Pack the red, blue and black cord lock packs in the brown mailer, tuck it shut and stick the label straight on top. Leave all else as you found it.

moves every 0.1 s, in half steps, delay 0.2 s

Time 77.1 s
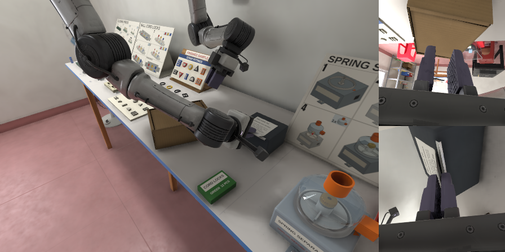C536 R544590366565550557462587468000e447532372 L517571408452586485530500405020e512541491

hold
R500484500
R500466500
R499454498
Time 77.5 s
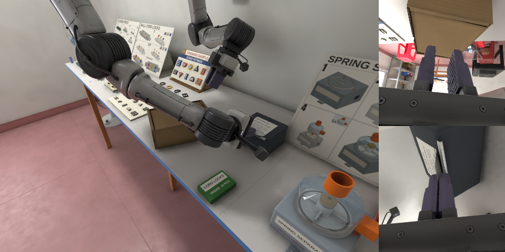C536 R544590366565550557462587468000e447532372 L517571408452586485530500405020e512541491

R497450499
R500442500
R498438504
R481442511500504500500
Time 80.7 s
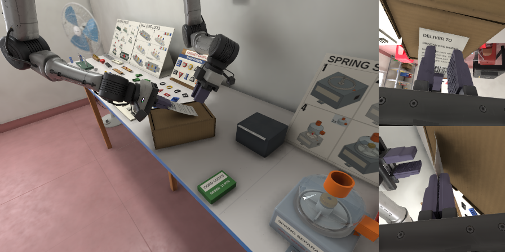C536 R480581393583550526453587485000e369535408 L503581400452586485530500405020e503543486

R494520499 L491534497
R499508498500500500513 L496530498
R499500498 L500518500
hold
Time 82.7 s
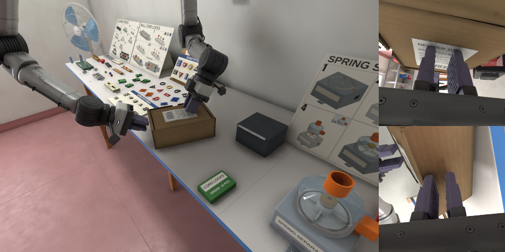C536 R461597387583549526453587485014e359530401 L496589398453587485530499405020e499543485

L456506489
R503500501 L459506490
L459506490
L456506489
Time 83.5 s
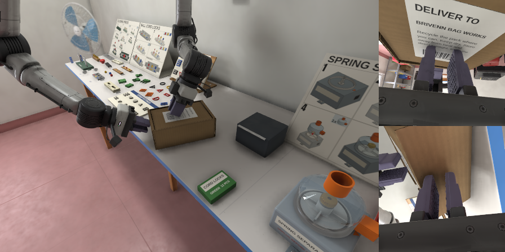C536 R461598387583549526453587485013e359530401 L482589394453587485530500405020e491543481

L460506491
L457506491
L459502490499500503504
L477478494
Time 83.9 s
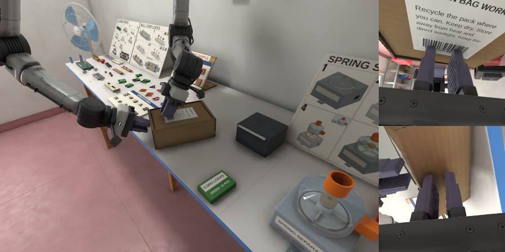C536 R461598387583549526453587485013e359530401 L474589391453587485530500405020e486543479

R498500501 L497450499501502502523
R478492493 L519428504e511500502
R458480485498500501515 L532426507500500500531e518502502
R447462483 L530430508e516502501
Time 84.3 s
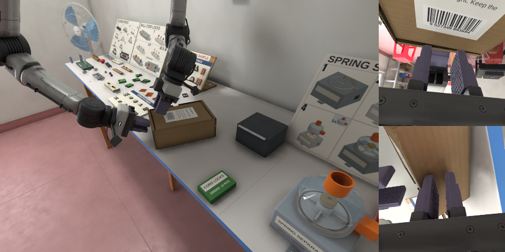C536 R460598387583550526453587485013e359530401 L472583391452587486529500404033e484543479

R448446485500500500532 L527438508
R458438488e449458494 L518462505
R469438490500500500539 L509486503
R474442494
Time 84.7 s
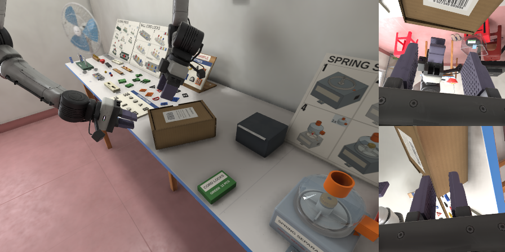C536 R450589384583550526452587485026e349523399 L478569393452587485530500404060e487543479

R477448492
R487468495
R494488499
R501500502
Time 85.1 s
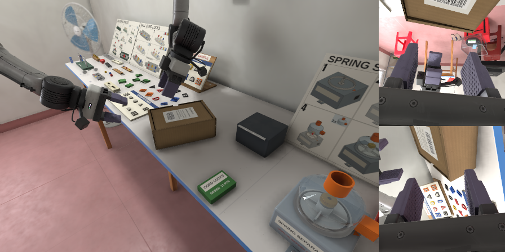C536 R444577382582551526452586485060e340514396 L478568393452587485530500404060e488543479

hold
hold
hold
hold
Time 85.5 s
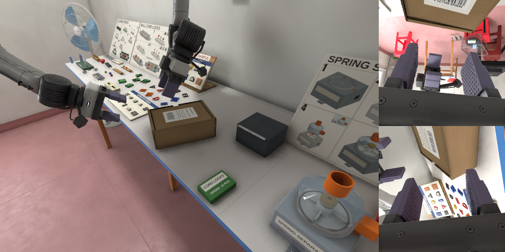C536 R444577382583550526452586485060e340514397 L478568393452587485530500404060e488543479

hold
hold
hold
hold
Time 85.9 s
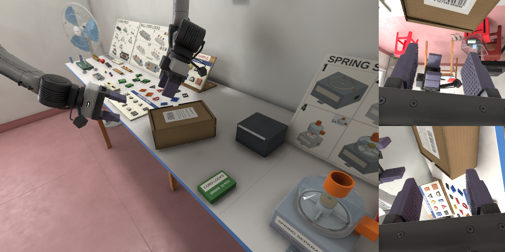C536 R444577382583550526452586485060e340514397 L478568393452587485530500404060e488543479

hold
hold
hold
hold
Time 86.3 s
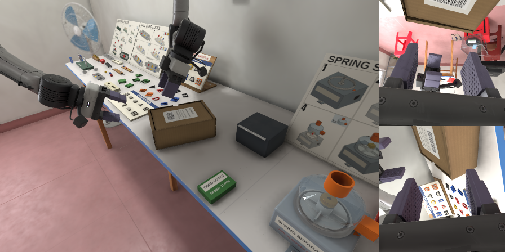C536 R444577382583550526452586485060e340514397 L478568393452587485530500404060e488543479

done
